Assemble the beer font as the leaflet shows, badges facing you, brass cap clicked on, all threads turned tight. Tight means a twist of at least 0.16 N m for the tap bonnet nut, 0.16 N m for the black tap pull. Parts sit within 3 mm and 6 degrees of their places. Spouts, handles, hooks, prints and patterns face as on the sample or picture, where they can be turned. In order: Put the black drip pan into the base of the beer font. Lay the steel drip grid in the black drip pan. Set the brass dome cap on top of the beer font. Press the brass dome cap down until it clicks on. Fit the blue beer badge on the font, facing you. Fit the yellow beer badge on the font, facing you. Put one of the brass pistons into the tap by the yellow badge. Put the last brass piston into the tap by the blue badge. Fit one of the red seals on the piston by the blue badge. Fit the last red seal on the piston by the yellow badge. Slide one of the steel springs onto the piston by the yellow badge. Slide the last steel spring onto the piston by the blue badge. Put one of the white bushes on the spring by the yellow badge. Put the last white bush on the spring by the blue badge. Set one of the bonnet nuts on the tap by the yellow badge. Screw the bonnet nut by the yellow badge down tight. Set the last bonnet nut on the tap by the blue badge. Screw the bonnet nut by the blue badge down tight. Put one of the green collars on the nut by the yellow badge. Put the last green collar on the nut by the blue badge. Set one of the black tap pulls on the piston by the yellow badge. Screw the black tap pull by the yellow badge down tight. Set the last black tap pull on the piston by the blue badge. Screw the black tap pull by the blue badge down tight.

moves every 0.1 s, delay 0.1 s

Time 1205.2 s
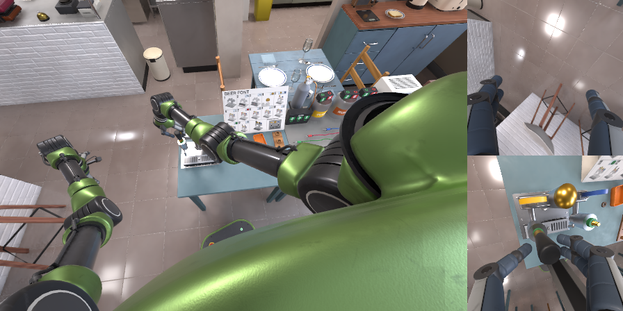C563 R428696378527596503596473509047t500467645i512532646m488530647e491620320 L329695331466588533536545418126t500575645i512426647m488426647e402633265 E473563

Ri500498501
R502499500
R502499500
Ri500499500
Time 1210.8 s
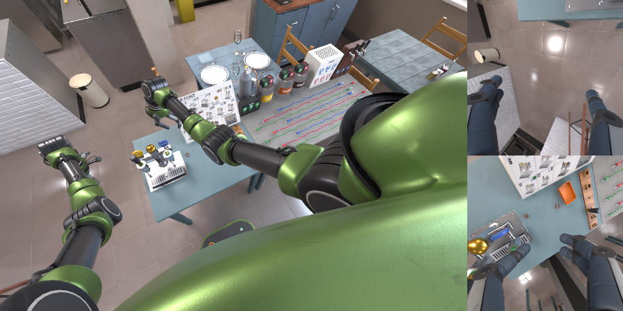C563 R428677378527596503596472509045t500468645i512531647m488531646e492622318 L329695331466588533536545418126t500575645i512426647m488426647e403633264 E473563

E545500
E571500
E579500
E564500
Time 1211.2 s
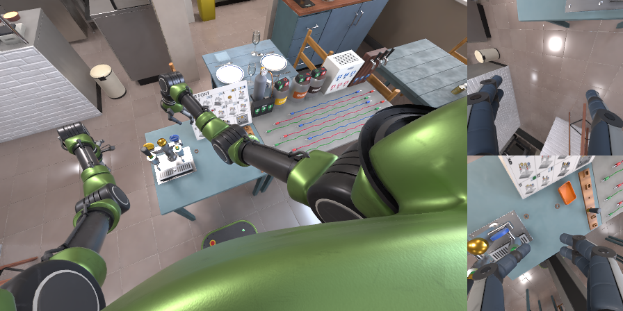C564 R463677391527596496595472487045t500468645i512531647m488531646e512622318 L356695367474588540516545412126t500575645i512426647m488426647e412633286 E487563

hold
hold
hold
hold
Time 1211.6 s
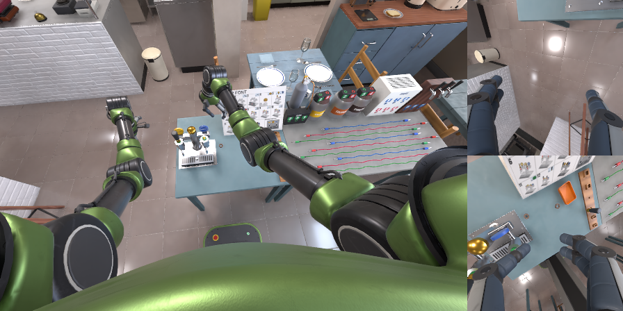C564 R483677394527596493593472474045t500468645i512531647m488531646e523622316 L375695385480588543504545411126t500575645i512426647m488426647e420633297 E494563

hold
hold
R502500498500499500500
R508503497500496500500
R517508495500490500500
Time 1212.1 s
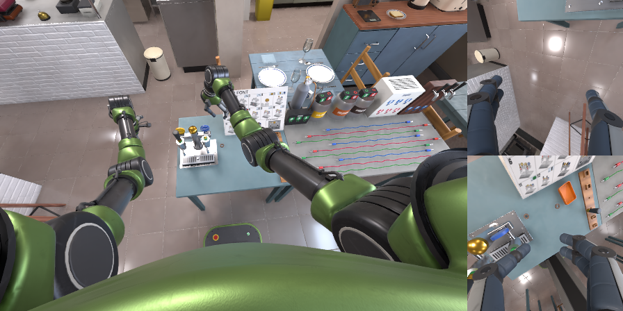C564 R484677394527596493593472476045t500468645i512531647m488531646e523622315 L375695385480588543504545411126t500575645i512426647m488426647e420633297 E494563

R531517493500481500500
R544526490500472500500
R552533489500465500500
R556536487500462500500
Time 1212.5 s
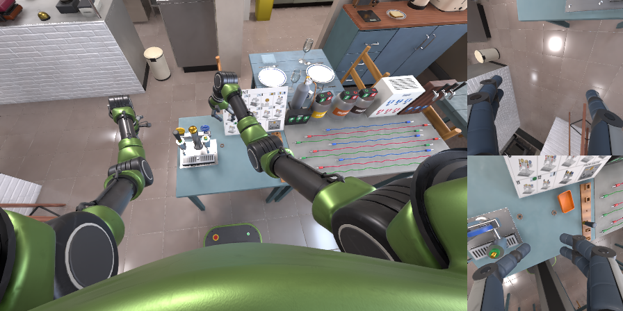C564 R497685392527596501596473503045t500468645i512531647m488531646e530630311 L375695385480588543504545411126t500575645i512426647m488426647e420633297 E494563

R557538487500461500500
R557539487500460500500
R557539486500460499500
R557539486501459499500
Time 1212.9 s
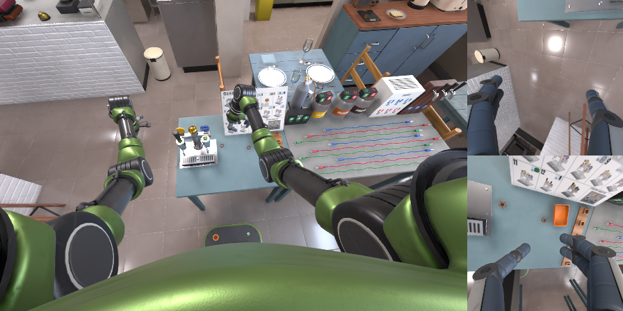C564 R519700387523596515581473553045t500468645i512531647m488531646e540638305 L375695385480588543504545411126t500575645i512426647m488426647e420633297 E494563

R557537485500458499500
R558536485500456499500
R557533484501456499500
R556530484502456499500
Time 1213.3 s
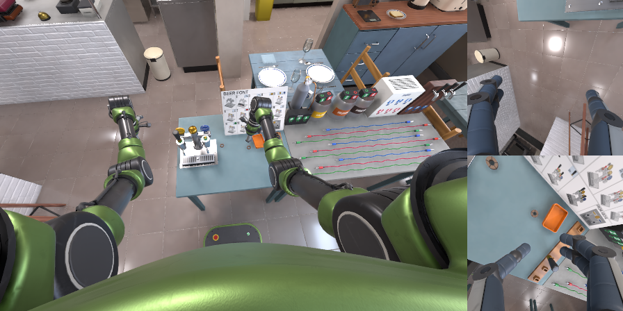C564 R536712383514596524549472583045t500468645i512531647m488531646e548643299 L375695385480588543504545411126t500575645i512426647m488426647e420633297 E494563

R553526483501456499500
R550523484500455499500
R547520485499455499500
R544519486499455499500
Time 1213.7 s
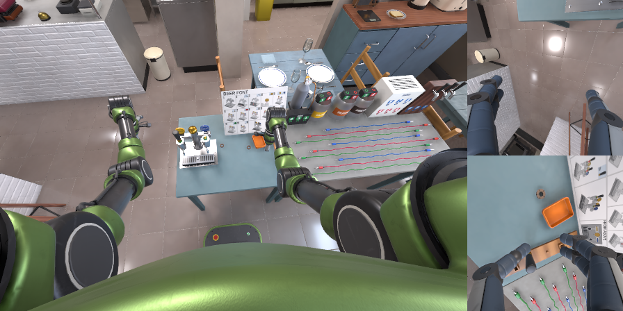C563 R553721378499596529500471596045t500468645i512531647m488531646e554646293 L375695386480588543504545411126t500575645i512426647m488426647e419633297 E494563

R541516486499455499500
R537514486500455499500
R533512487500456499500
R528510489500456499500
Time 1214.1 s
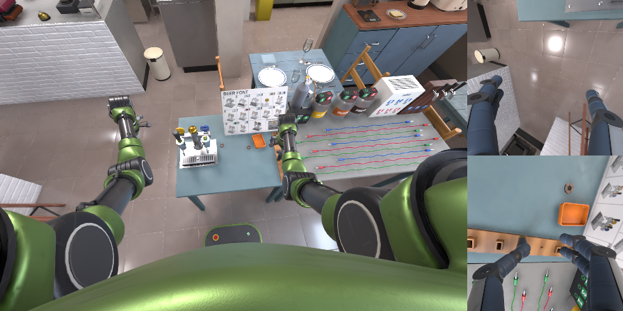C563 R568727372483596523445472579045t500468645i512531647m488531646e558648290 L375695386480588543504545411126t500575645i512426647m488426647e419633297 E494563

R523509490500456499500
R519508491500455499500
R514507493501455499500
R511506495501456499500
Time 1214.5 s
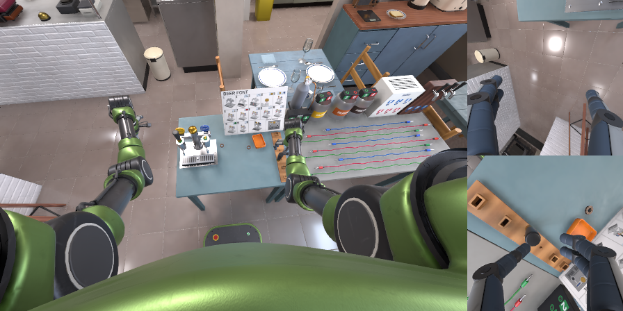C563 R573729370475596512415472545045t500468645i512531647m488531646e560649288 L375695386480588543504545411126t500575645i512426647m488426647e419633297 E494563

R507504496501457499500
R504503497500460499500
R502502498500469499500
R501502499500479499500
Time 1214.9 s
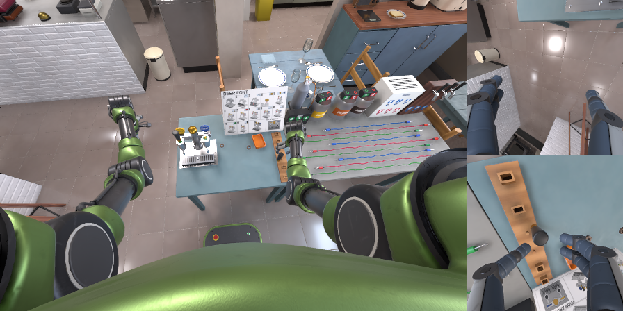C563 R575731369472596499404472497045t500468645i512531647m488531646e560649287 L375695386480588543504545411126t500575645i512426647m488426647e419633297 E494563

R500502499500489500500
hold
hold
R500499499501500500500
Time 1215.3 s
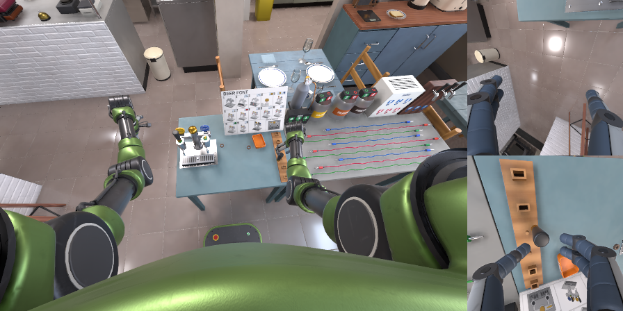C563 R575732369472596497404472490045t500468645i512531647m488531646e560649287 L375695386480588543504545411126t500575645i512426647m488426647e419633297 E494563

hold
hold
R500503499
R500509499
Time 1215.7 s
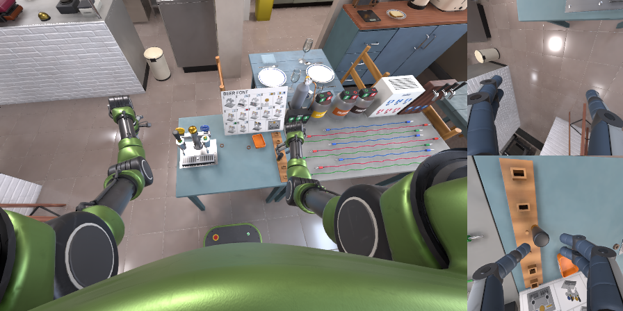C563 R575732369473596497404472490045t500468645i512531647m488531646e560649286 L375695386480588543504545411126t500575645i512426647m488426647e419633297 E494563

R499515499
R500519499
R500521499
R500522499500500500500
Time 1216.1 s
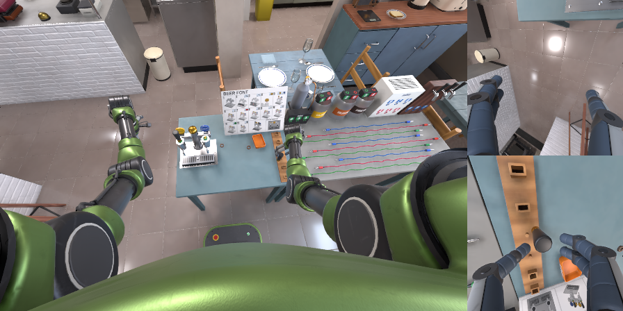C563 R575738369472596497404472490045t500468645i512531647m488531646e561648289 L375695386480588543504545411126t500575645i512426647m488426647e419633297 E494563

R500519499
R500515499
R500508499
hold
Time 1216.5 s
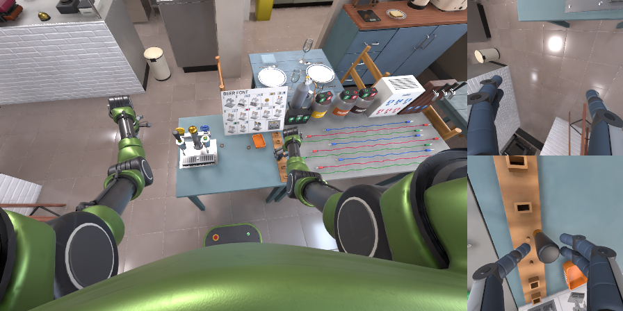C564 R575744369472596497404472490045t500468645i512531647m488531646e561646292 L375695386480588543504545411126t500575645i512426647m488426647e419633297 E494563

hold
hold
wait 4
R500499500
hold
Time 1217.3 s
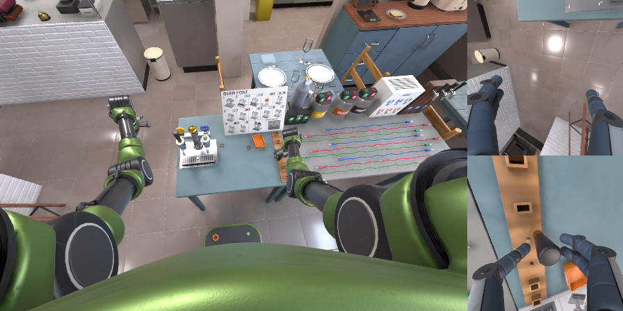C563 R575744369472596497404472490045t500468645i512531647m488531646e561646292 L375695386480588543504545411126t500575645i512426647m488426647e419633297 E494563

hold
hold
R501499498t500503500i500496500m500496500
Rt500504500i500495500m500495500
Rt500504500i500495500
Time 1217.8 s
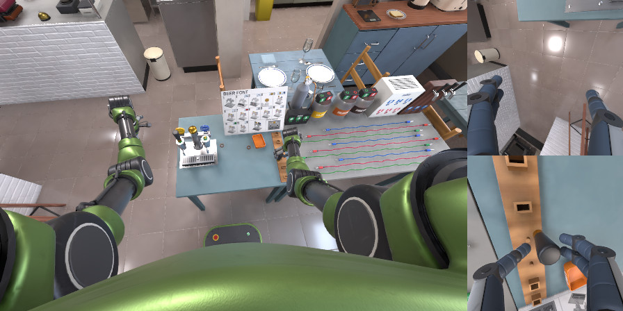C563 R575744369472596497404472490039t500471645i512528647m488527646e561646292 L375695386480588543504545411126t500575645i512426647m488426647e419633297 E494563

Rt500504500i500495500m500495500
Rt500504500i500495500m500495500
Rt500504500i500495500m500495500
Rt500504500i500495500m500495500
